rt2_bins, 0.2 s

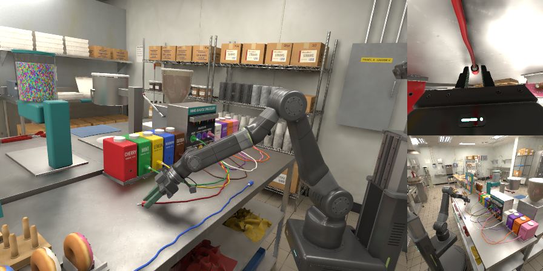R 746 143 17, 66 26 -71, -37 93 0, 27. Base. Camera 508 891 471, 7 -97 -25, -99 -9 7

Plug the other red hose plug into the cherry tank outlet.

0 128 128 128 128 128 128 254 128 128 128
